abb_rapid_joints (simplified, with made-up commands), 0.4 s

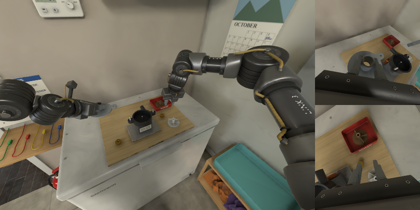R joints 105 23 -107 83 -68 -1 -32, 672 -190 118, 36 5 -93, 5 -100 -3, 34. L joints 118 42 -122 122 -29 -29 -50, 614 171 195, 72 -39 -57, -47 -88 0, 32. Torso joints 690. Base. Camera 135 -16 548, 77 -15 -62, -19 -98 0
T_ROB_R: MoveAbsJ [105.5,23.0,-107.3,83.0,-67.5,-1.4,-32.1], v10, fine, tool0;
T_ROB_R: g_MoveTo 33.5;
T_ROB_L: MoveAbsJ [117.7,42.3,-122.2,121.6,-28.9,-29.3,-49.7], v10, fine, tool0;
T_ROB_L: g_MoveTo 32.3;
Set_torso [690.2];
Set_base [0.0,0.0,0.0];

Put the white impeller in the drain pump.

T_ROB_R: MoveAbsJ [110.7,18.7,-116.9,79.2,-71.5,20.3,-30.4], v150, fine, tool0;
T_ROB_L: MoveAbsJ [117.6,42.2,-122.2,121.5,-28.8,-29.4,-49.8], v10, fine, tool0;
T_ROB_L: g_MoveTo 0.0;
